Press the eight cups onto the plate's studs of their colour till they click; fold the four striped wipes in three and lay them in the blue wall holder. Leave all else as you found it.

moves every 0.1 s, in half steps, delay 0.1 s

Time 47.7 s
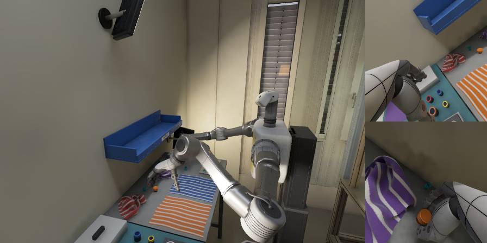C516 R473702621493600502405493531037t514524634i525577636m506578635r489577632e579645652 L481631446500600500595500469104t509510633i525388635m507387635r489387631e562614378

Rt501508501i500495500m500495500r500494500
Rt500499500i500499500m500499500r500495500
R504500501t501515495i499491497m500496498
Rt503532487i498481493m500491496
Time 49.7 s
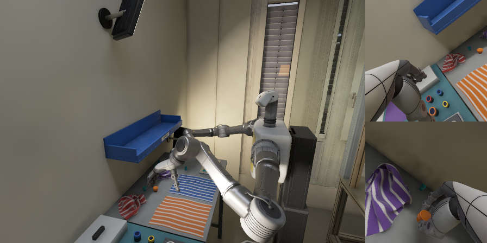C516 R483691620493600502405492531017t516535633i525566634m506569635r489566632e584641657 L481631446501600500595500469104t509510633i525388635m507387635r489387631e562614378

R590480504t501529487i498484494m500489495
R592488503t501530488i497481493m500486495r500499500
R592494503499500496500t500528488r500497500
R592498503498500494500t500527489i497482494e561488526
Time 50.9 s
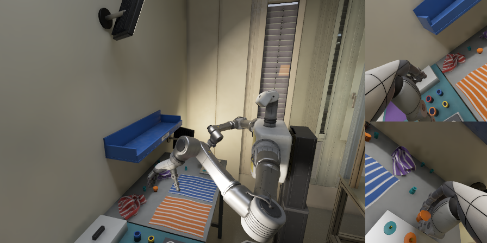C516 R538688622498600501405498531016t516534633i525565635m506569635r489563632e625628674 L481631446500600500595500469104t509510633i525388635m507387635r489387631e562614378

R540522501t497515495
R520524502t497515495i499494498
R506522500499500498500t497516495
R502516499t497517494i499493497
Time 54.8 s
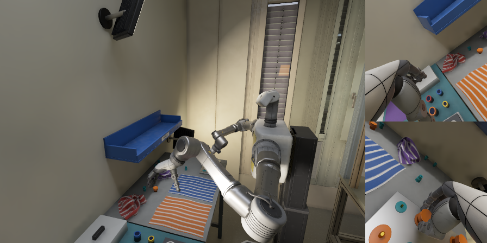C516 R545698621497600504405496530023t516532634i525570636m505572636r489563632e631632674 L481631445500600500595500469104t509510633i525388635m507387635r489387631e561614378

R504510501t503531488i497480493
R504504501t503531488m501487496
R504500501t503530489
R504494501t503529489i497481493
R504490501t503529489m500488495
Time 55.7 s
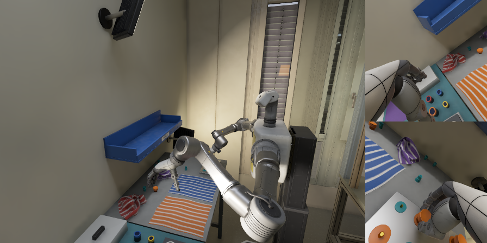C516 R545697622498600504405497531023t515531634i526570636m506572636r489563632e631631674 L481631446500600500595500469104t509510633i525388635m507387635r489387631e562614378

Rt503526491
Rt503526491i497483494
Rt503525491
Rt503524492i498484495m500489496
Rt501513497i499492498m500494498
R502496499t500501500i499500500m500499500
Rt500499500i499501500m500501500r500501500
hold
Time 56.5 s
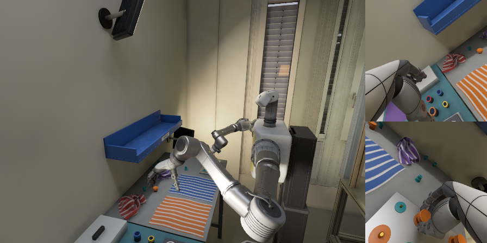C516 R545698622498600504405497531025t515530634i526571636m506572637r489563632e631631674 L481631446500600500595500469104t509510633i525388635m507387635r489387631e562614378

Ri500501500m500501500r500502500
R503500501t500500499r500502500
Rt499496499i500505499m500504499r500505500
Rt499492500i500508499m501507499r500511500
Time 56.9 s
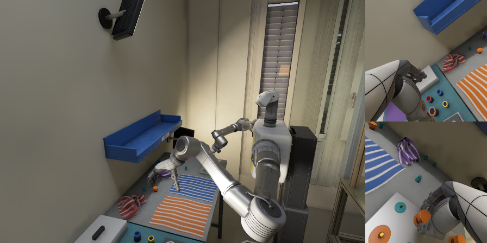C516 R545698622498600504405497531029t515529634i526573636m506575637r489565632e631631674 L481631446500600500595500469104t509510633i525388635m507387635r489387631e562614378

Rt498490500i499509499m501509499r500514500
Rr500512500
Rm500502499r500509500
hold
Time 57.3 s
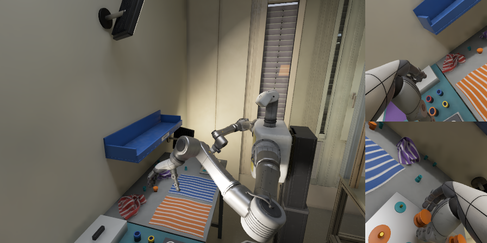C516 R545698622498600504405497531048t513519634i525583635m507584636r489580632e631631674 L481631446500600500595500469104t509510633i525388635m507387635r489387631e562614378

R502492499
R504482499
R501468497
R497458497
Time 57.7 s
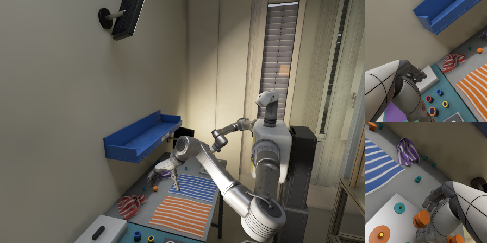C516 R545695621498600504405497531049t513518634i525583635m506583635r489584632e631630674 L481631446500600500595500469104t509510633i525388635m507387635r489387631e562614378

R483458487500498500500
R468466473500496500500
R451478460500494500500
R439488449498494501500
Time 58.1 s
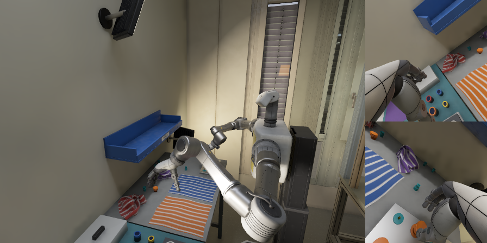C516 R540688618498600504404497529049t513518634i525583635m506583635r489584632e626629674 L481631446500600500595500469104t509510633i525388635m507387635r489387631e562614378

R433496445498494501500
R432498443498494501500
R432498443501494502500
R435498444501494502500
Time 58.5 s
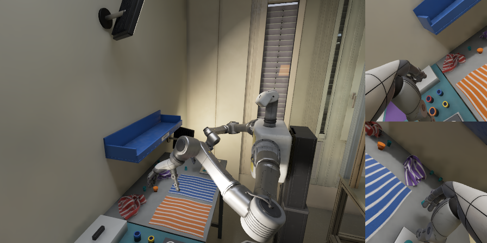C516 R526687606498600503403497525049t513518634i525583635m506583635r489584632e608637669 L481631446500600500595500469104t509510633i525388635m507387635r489387631e562614378

R433498445499494503500
R433500445498494501500e426528455
R432498443498494501500
R433498445499494503500
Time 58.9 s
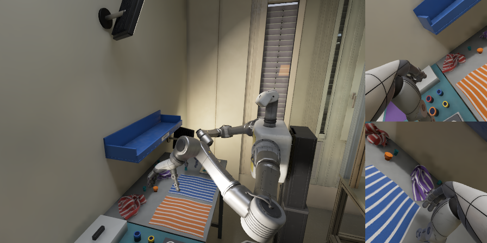C516 R512687594498600502402498521049t513518634i525583635m506583635r489584632e591643660 L481631446500600500595500469104t509510633i525388635m507387635r489387631e562614378

R433498445499492503500
R433498445499494503500
R433498445499494503500e440510446
R435500444499494503500e443512443
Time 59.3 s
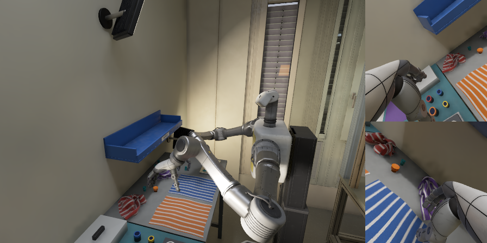C516 R497687582498600502401497516049t513518634i525583635m506583635r489584632e576645650 L481631446500600500595500469104t509510633i525388635m507387635r489387631e562614378

R435500444499494503500
R436502441499494504500
R436502441499494504500
R438504441499494504500
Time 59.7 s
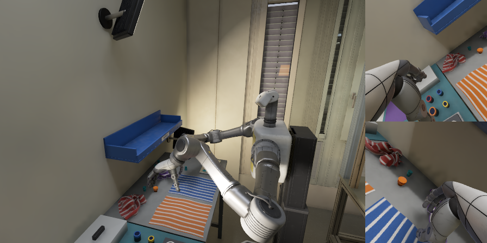C516 R483688570497600501401497512049t513518634i525583635m506583635r489584632e564646638 L481631446500600500595500469104t509510633i525388635m507387635r489387631e562614378

R438502441497496505500e454502433
R437502439497496505500e457502430
R438504443499496504500e460498431
R442504446499494504500e462494432
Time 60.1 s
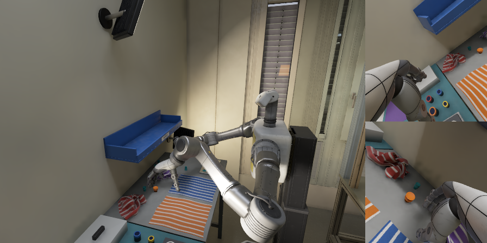C516 R469689557496600500400496508049t513518634i525583635m506583635r489584632e554645624 L481631446500600500595500469104t509510633i525388635m507387635r489387631e562614378

R447506455499496504500e469494439
R451508462499496504500e475496443
R462514475e481494456
R471518489e484484472
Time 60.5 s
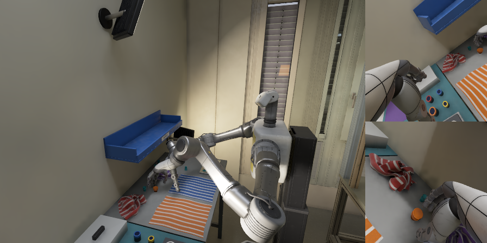C516 R458691547495600501400495505049t513518634i525583635m506583635r489584632e547643611 L481631445500600500595500469104t509510633i525388635m507387635r489387631e562614378

R479518501e489484485
R487514506e493492492
R496508506
R499502504
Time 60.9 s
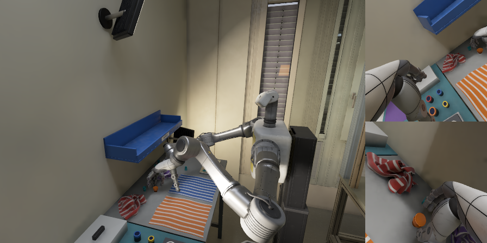C516 R454695546494600501400494505049t513518634i525583635m506583635r489584632e545641607 L481631446500600500595500469104t509510633i525388635m507387635r489387631e562614378

hold
hold
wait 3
R503498503
hold
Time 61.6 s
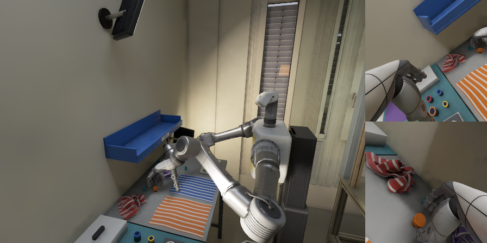C516 R453695546493600500400493505049t513518634i525583635m506583635r489584632e545641607 L481631446500600500595500469104t509510633i525388635m507387635r489387631e562614378

hold
hold
R503502501
R503508501
R503514501
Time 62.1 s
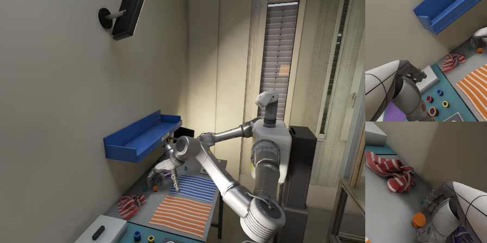C516 R453696547493600500400493505049t513518634i525583635m506583635r489584632e545641608 L481631446500600500595500469104t509510633i525388635m507387635r489387631e562614378

R503518501
R501520502501500502500
R501520502
R503514501
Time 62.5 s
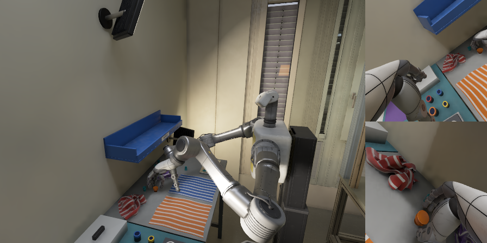C516 R453700547493600501400493505049t513518634i525583635m506583635r489584632e545643607 L481631446500600500595500469104t509510633i525388635m507387635r489387631e562614378

R503508503
hold
hold
hold
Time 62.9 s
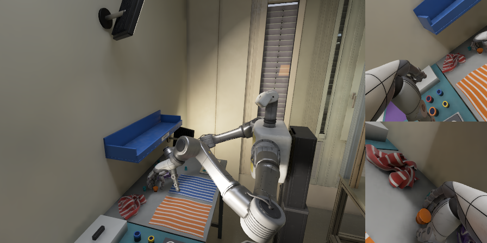C516 R453702547493600501400493505049t513518634i525583635m506583635r489584632e546644606 L481631446500600500595500469104t509510633i525388635m507387635r489387631e562614378

R502498499t501504500i500497500m500497500r500496500
R502498499498500501500t501507500i500494500m500494500r500492500
Rt502510500i500491500m500491500r500490500e496494495
Rt502510500i500490500m500489500r500489500
Rt501509500i500490500m500490500r500494500
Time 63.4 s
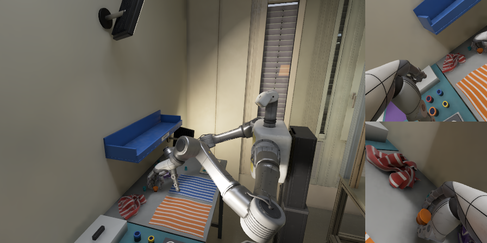C516 R453702547493600500400493505033t515526634i525575635m506575635r489575632e546643606 L481631446500600500595500469104t509510633i525388635m507387635r489387631e562614378

Rt500502500i500498500m500499500r500496500
Rt501518494i499491497m500497498
Rt504535486i498482493m500492496
Rt505540481i498477491m500488495
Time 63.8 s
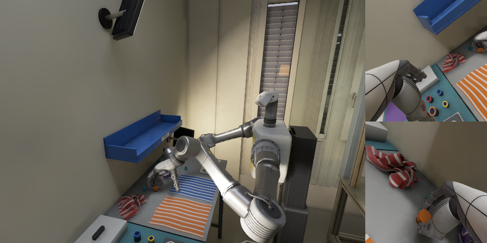C516 R453702547493600500400493505024t516532633i525572635m506572635r489569632e546643606 L481631446500600500595500469104t509510633i525388635m507387635r489387631e562614378

Rt504536483i497477491
Rt504536483i496473490m499484494r500497500
Rt503534484i496473489m499483494r500496500
Rt503534484
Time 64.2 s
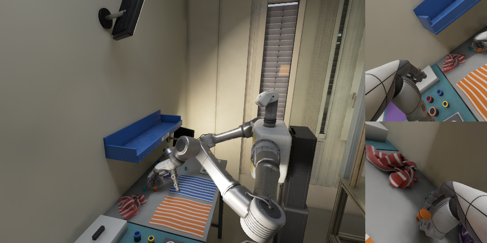C516 R453702547493600500400493505016t517537632i524570635m506570634r489567632e546643606 L481631446500600500595500469104t509510633i525388635m507387635r489387631e562614378

Rt503534484i498475490m500487495
R503496501t502532486i499477491
R504488501t502530487i499478492m499489496
R508476499t501528488i499479492
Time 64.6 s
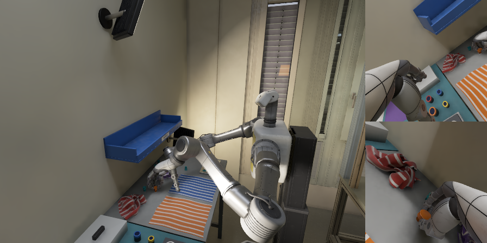C516 R453702547493600500400493505015t517537632i525568635m507569635r489565632e546643606 L481631446500600500595500469104t509510633i525388635m507387635r489387631e562614378

R524462496t501525489i497482493
R541456497t500522491i497483494m500491496
R563460511t500520493i497485495m500492497
R575468528t499518494i498486495
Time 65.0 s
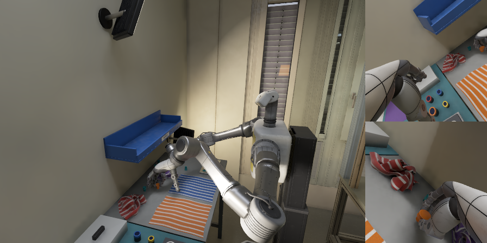C516 R459695546492600500400492505015t516537632i525568635m506568635r489565632e546641610 L481631445500600500595500469104t509510633i525388635m507387635r489387631e562614378

R582478542t499518494m500493497
R582480548t499518493i498487495e538506568
R582484550t499519493i498487496e541506566
R582484548t500522492i498486495e543502566
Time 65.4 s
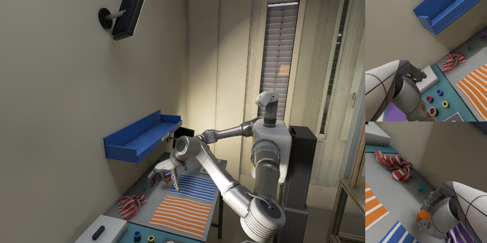C516 R475690554492600500400492505017t516535633i525568635m506568635r489565632e553641625 L481631446500600500595500469104t509510633i525388635m507387635r489387631e562614378

R584486550t500525490i497484494m500492496e544498563
R584488550501498496500t500526490e548498562
R585494552t500527490i497482494m500490497r500498500
R585498552501498496500t500528489i498481494m500490497
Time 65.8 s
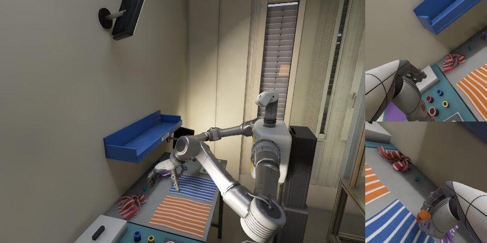C516 R491687564492600500400492504016t516535633i524568635m506568634r489565632e563641639 L481631446500600500595500469104t509510633i525388635m507387635r489387631e562614378

R585500552501496496500t500528489i498481493
R584500550501496496500t500525490i498482493
R584498550501496496500t499521493i498485495m500492497
R584498550501498496500t498518494i498488496
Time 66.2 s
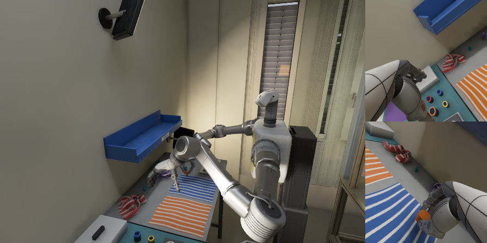C516 R508687575494600500400494502016t516536633i526567635m507568635r489563632e575639652 L481631446500600500595500469104t509510633i525388635m507387635r489387631e562614378

R585500552501498496500t498516495i498489496m500493497
R585500552500498494500t498514496i498490497m500494498e578484550
R584500550499496496500t497513496i498491497m500495498
R584500550499496496500t498514496
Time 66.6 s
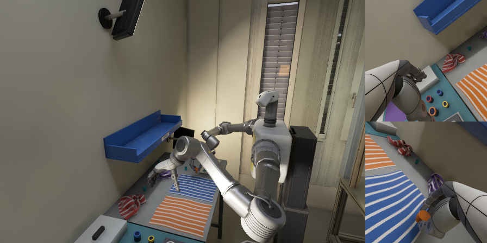C516 R525687585496600500400496500017t516534634i526567635m507567635r489563632e590635663 L481631446500600500595500469104t509510633i525388635m507387635r489387631e562614378

R584500550501496496500t498514495i498492497
R583498552501498496500t498516495i498491497
R582500550501498496500t498516495
R582500548t498520493i498488496m500494497
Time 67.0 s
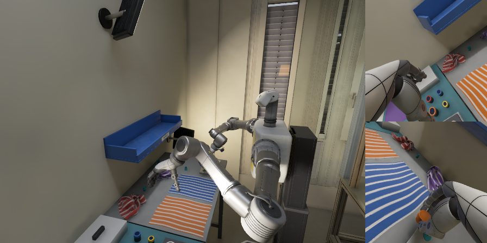C516 R542687595498600500400498498018t516533634i525568635m507568635r489563632e608628672 L481631446500600500595500469104t509510633i525388635m507387635r489387631e562614378

R568506540499498496500t499522492i498487496m500493497
R553514531499498498500t499522492
R529522518499498498500t499523492i498486495
R513524506t498522492
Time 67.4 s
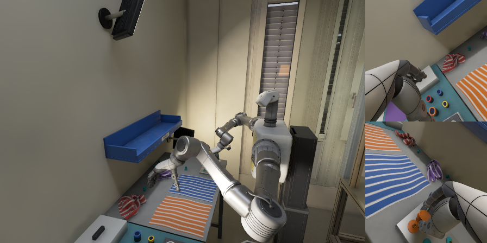C516 R555689603499600500400499496017t516534633i525568635m507568635r489563632e625619676 L481631446500600500595500469104t509510633i525388635m507387635r489387631e562614378

R503520501t498522492
R503514501t498521492
R503506501t498521492
Rt498522492
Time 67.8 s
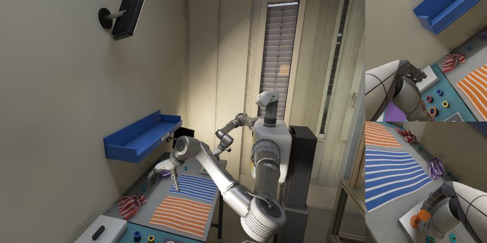C516 R556693603500600500400500496019t516533633i525568635m507568635r489563632e627620676 L481631446500600500595500469104t509510633i525388635m507387635r489387631e562614378

Rt498523492
Rt499525491i498485495m500492497
Rt499526491i498484495m500491497
Rt499526490m500490496
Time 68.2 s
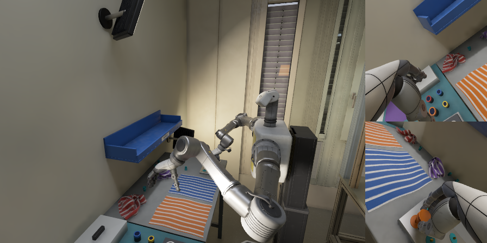C516 R556693603500600500400500496021t516532634i525569635m507569635r489563632e627620676 L481631446500600500595500469104t509510633i525388635m507387635r489387631e562614378

Rt499526491
Rt498525492
R502500499t498524492i497483494m500490496
R501500497t498524492i497484495
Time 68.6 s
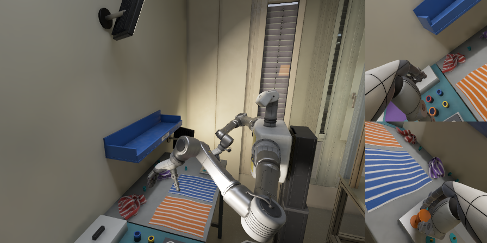C516 R556693603500600500400500496023t515531634i526570636m507570636r489563632e627620676 L481631446500600500595500469104t509510633i525388635m507387635r489387631e562614378

Rt498524492i497485495m500491497
Rt498524492
Rt498524492
Rt499523492
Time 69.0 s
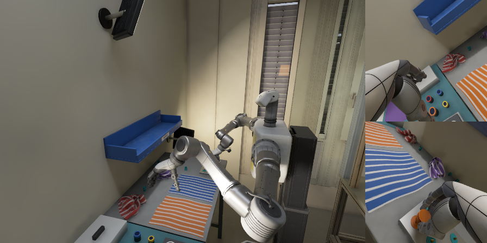C516 R555693603500600500400500496023t515531634i526570636m507570636r489563632e627621676 L481631446500600500595500469104t509510633i525388635m507387635r489387631e562614378

Rt499523492
R503502501t499524492
Rt499527491i497483494m500490496
R502502499t500528491i496482494
R502502499t500528491
R502502499502500499500t500528491
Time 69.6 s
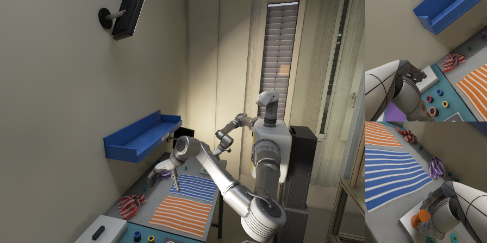C516 R555694603500600500400500496023t515531634i526570636m506570636r489563632e627621676 L481631446500600500595500469104t509510633i525388635m507387635r489387631e562614378

Rt500527491
Rt499527491i497483494
Rt499526491
R502502499t499526491
R502506499t499526491
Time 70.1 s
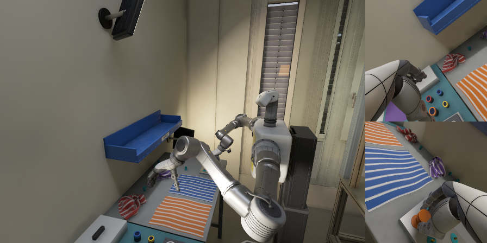C516 R555694603501600501400501496023t515531634i526570636m506570636r489563632e627622676 L481631446500600500595500469104t509510633i525388635m507387635r489387631e562614378

R503508501t499526491
R503508501t500526491
R502506499t500527491
R502508499t500527491
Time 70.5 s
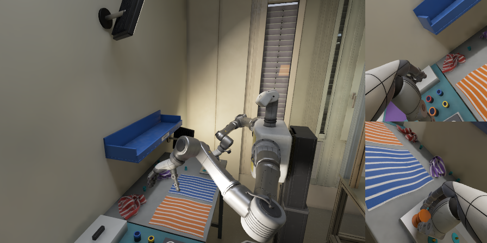C516 R555696603500600500400500496023t515531634i526570636m506570636r489563632e627622676 L481631446500600500595500469104t509510633i525388635m507387635r489387631e562614378

R503508501t500527491i497482494
R503506501t500527491
R503506501t500527491
R502508499t500527491
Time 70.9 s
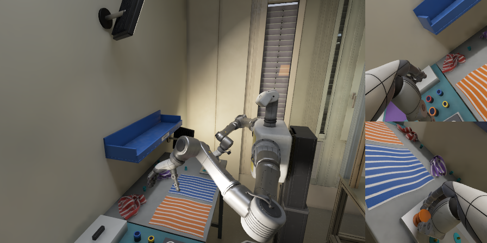C516 R555697603500600500400500496023t515531634i526570636m506570636r489563632e627624675 L481631446500600500595500469104t509510633i525388635m507387635r489387631e562614378

R502508499t500527491
R503510501t500527491
R503510501t500527490
R504512501t500528490
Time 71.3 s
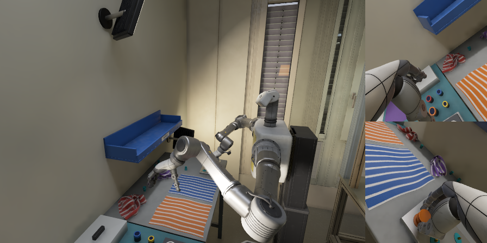C516 R555698603500600501400500496023t515530634i526570636m506570635r489563632e627624675 L481631446500600500595500469104t509510633i525388635m507387635r489387631e562614378

R504512501500500500500t500529490i497482494
Rt501532488i497480493m500489496
Rt504534487
Rt504534487
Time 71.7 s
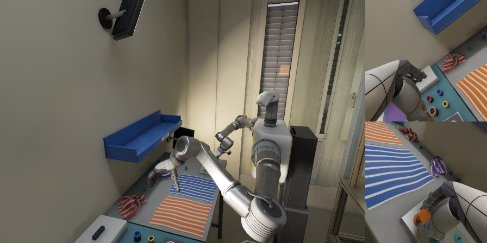C516 R555698603499600501400499496023t515531634i526570636m506570635r489563632e627624675 L481631446500600500595500469104t509510633i525388635m507387635r489387631e562614378

Rt504534487
R503508501t504533487
R503502501t504533487
R503496501t503532488i497481493
R503492501t503531488m500489496
R504488499t503530489i497482494m500490496
R504488499t503529489i496483494
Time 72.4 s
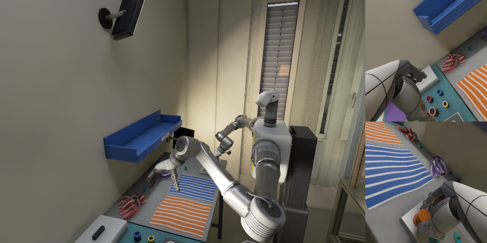C516 R555698603500600500400500496023t515530634i527570636m506570636r489563632e627624675 L481631446500600500595500469104t509510633i525388635m507387635r489387631e562614378

R502492499t503528490
R502496499t503527491i497484495
Rt503527491m500491497
R502496499t503527491
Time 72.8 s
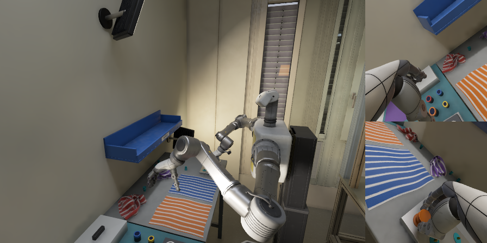C516 R555697603500600500400500496023t515530634i526570636m506570636r489563632e627623675 L481631446500600500595500469104t509510633i525388635m507387635r489387631e562614378

Rt503526491
Rt503525492
Rt503524492i497484495
Rt501513497i498492498m500495498
R502498499t500501500i500501500m500501500
Rt500500499r500501500
Rt500500499i500501500m500501500
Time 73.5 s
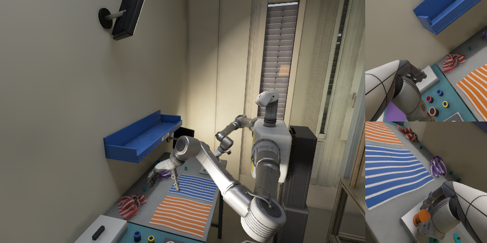C516 R555697603500600500400500496025t515529635i526571636m505570636r489563632e627624675 L481631446500600500595500469104t509510633i525388635m507387635r489387631e562614378

Ri500501500m500501500r500502500
Rt500499500m500501500r500502500
Rt499496500i500505500m500505500r500505500
Rt499493500i499507499m501507499r500511500
Rt499492500i499508499m501508499r500514500
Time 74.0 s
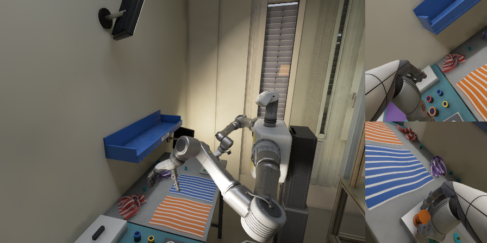C516 R555697603500600501400500496031t515527634i526574636m505574636r489566632e627624675 L481631446500600500595500469104t509510633i525388635m507387635r489387631e562614378

Rt499495500r500512500
Rt500498500i499502500
R503494501i499501500m500501500r500504500
R503482501t499496500i500504500m500504500r500505500
